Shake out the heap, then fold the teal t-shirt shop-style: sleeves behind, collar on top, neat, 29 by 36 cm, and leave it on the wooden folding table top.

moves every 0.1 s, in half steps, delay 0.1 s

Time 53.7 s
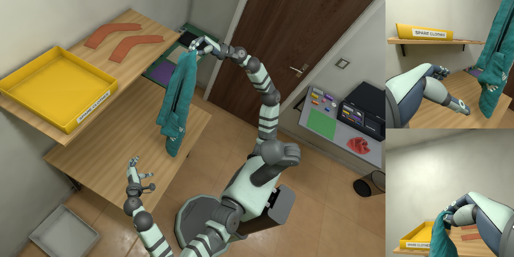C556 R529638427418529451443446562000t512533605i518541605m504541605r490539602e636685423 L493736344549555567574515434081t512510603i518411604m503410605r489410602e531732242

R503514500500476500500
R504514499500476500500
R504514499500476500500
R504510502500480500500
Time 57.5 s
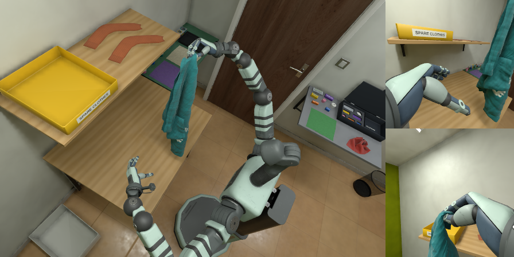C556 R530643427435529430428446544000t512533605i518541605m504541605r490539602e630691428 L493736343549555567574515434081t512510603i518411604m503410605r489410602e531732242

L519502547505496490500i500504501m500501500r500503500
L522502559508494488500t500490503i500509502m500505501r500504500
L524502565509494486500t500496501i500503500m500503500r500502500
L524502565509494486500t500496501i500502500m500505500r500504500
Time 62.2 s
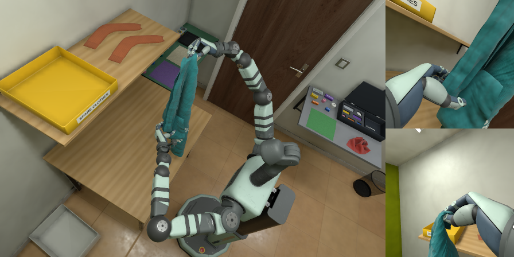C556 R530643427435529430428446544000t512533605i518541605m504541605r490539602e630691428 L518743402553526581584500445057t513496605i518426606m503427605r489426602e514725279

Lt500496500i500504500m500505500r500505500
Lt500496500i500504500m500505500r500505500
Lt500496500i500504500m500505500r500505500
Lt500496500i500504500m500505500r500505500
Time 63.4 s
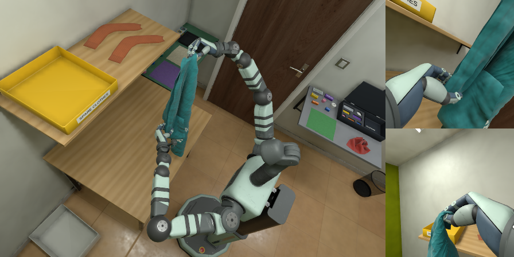C556 R530643427435529430428446544000t512533605i518541605m504541605r490539602e630691428 L518743402553526581584500445025t513482605i518443606m503445605r489444602e514725279

Lt500495500i500506500m500505500r500505500
Lt500494500i500506500m500505500r500505500
Lt500494500i500507500m500505500r500505500
Lt500494500i500507500m500505500r500505500
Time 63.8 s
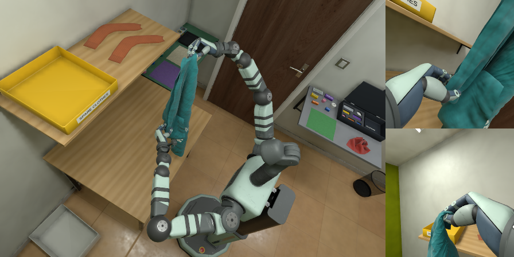C556 R530643427435529430428446544000t512533605i518541605m504541605r490539602e630691428 L518743402553526581584500445013t513476605i518450606m503451605r489450602e514725279

Lt500494500i500507500m500505500r500505500
Lt500494500i500507499m500505500r500505500
Lt500494500i500507498m500506500r500506500
Lt500493499m500506499r500506500
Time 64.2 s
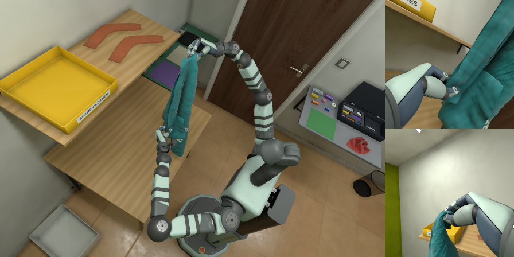C556 R530643427435529430428446544000t512533605i518541605m504541605r490539602e630691428 L518743402553526581584500445001t513470605i518457606m503456606r489456602e514725279

Lt500493499m500506499r500505500
Lt501483494i498510496m501506497
Lt503470487i497518492m501509495
Lt505461478i497524487m502513492
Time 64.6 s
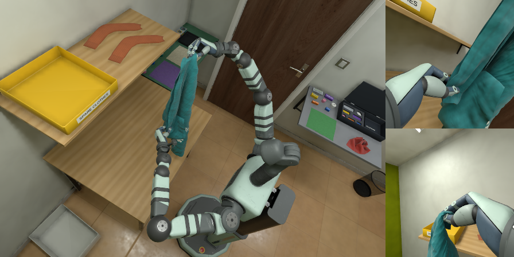C556 R530643427435529430428446544000t512533605i518541605m504541605r490539602e630691428 L518743402553526581584500445000t513470606i517457606m503458607r489462603e514725279

hold
hold
hold
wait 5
R506500500500502494500 L496488490496498504500
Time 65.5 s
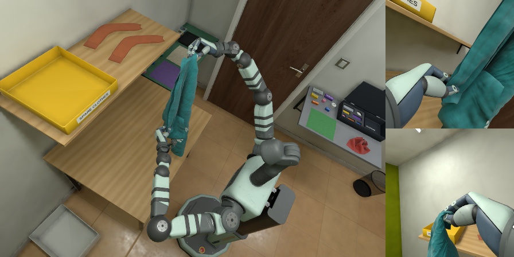C556 R530643427435529430428446544000t512533605i518541605m504541605r490539602e630691428 L518743402553526581584500445000t513469605i518457606m502458606r489462603e514725279

R508500506499506487500 L488476481491496508500
R512500510498510480500 L480460470487494512500
R517500512498512474500 L476452462485492516500
R516500515497514470500 L475446458484490518500
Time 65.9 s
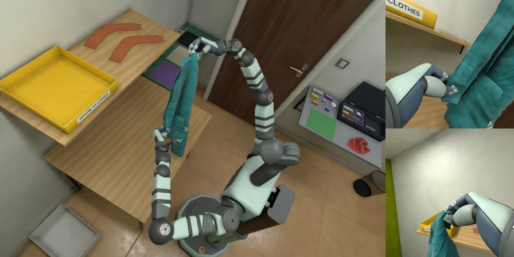C556 R531644429435535432425455548000t512533605i518541605m504541605r490539602e630688424 L514738398548535580585502448000t513469605i518457606m502458606r489462603e516721276

R515500516497514470500 L473448459484490518500
R512502513498512474500 L474454466484492515500
R511498512499510482500e449504471 L478462474487494512500
R512500513498508483500e459516494 L484466477488494511500
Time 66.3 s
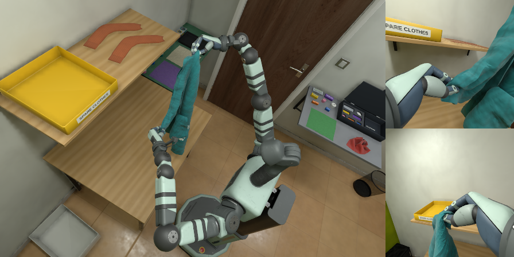C556 R534644432437547438422471556000t512533605i518541605m504541605r490539602e621683414 L508728390538549578588506453000t513469605i518457606m502458606r489462603e520712271

R518506516503510483500e472516505 L485456475488492517500
R521510519509512486500e493506504 L483444472485492522500
R526506522513514496500e540480499 L483432470485490525500
R530510521517514501500e578466499 L486428470486490526500
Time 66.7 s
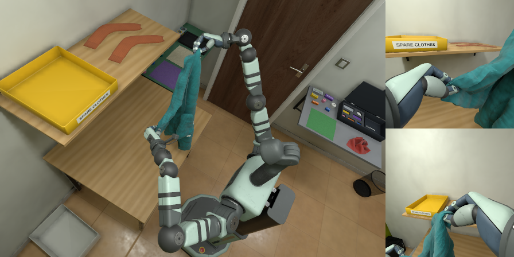C556 R536645438437556446425475562000t512533605i518541605m504541605r490539602e620683412 L502717383525562574589515458000t513469605i518457606m502458606r489462603e526703269

R532514520521514502500e582470503 L488426473488488528500
R529516522523514504500e566480504 L487426474486488529500
R524516526523514504500 L484426477486488529500
R522516529523514504500 L481428477488488528500
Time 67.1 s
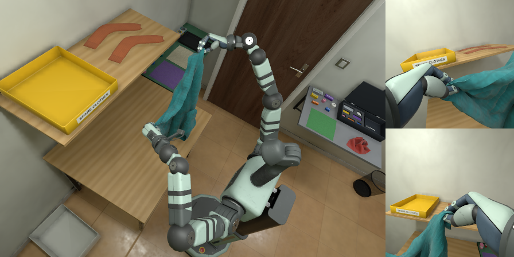C556 R541648442432561460432465564000t512533605i518541605m504541605r490539602e633678413 L498704378507571570588528462000t512469605i518457606m502459606r489462603e530696270

R517514528521514502500 L485430478488490528500
R517514525521514502500 L491428481488490528500e529466522
R515516527524512502500 L496424487490490531500
R509518530525508501500 L502424493493492531500
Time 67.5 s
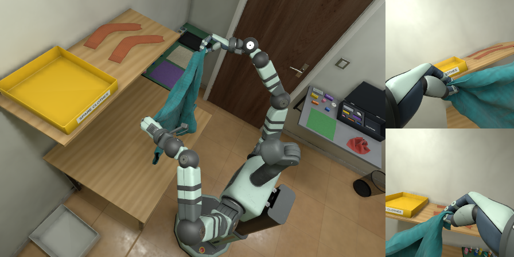C556 R544651449427565478439454564000t512533605i518541605m504541605r490539602e643677413 L494689374487577563584542466000t512469605i518457606m502459606r489462603e537688273

R503522533525506501500 L504426499493492531500
R500524535525506501500 L504426502492492532500
R500524535525508501500 L506424503492492532500
R502522534524508502500 L507426502493492531500
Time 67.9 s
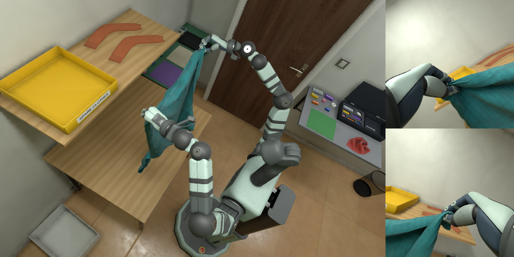C556 R544656457426567494442442557000t512533605i518541605m504541605r490539602e646678415 L494673374466575557574559467000t512469605i518458606m502459606r489462603e545681278

R502518526521506502500 L506438500495494527500
R501514518515504502500 L504452499496496520500
R501508510508502500500 L503474497500496511500m502512493
L502490496
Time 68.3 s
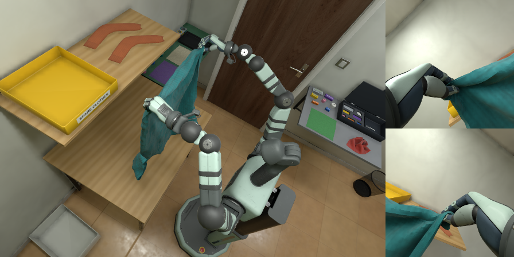C556 R544660464425566506446434551000t512533605i518541605m504541605r490539602e649679416 L494661374451570552564569467000t512469605i518458606m502459606r489462603e551676283

Lm502512493
L502498496500500500500
hold
hold
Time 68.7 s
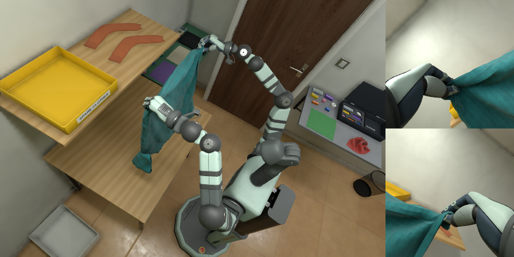C556 R544661464426566507445434551000t512533605i518541605m504541605r490539602e649679417 L494660374450569552564570468000t512469605i518458606m503459606r489462603e552676284

hold
R502498496
R500498494 L502500496
hold
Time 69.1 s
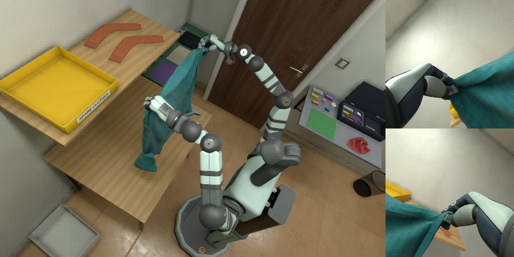C556 R544661464425566506445434551000t512533605i518541605m504541605r490539602e649679416 L494660374450569552564570468000t512469605i518458606m503459606r489462603e552676284

hold
hold
hold
hold
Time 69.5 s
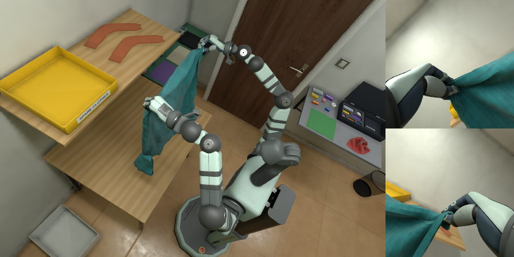C556 R544661464426566506445434551000t512533605i518541605m504541605r490539602e649679416 L494660374450569552564570468000t512469605i518458606m503459606r489462603e552676284

hold
hold
hold
hold
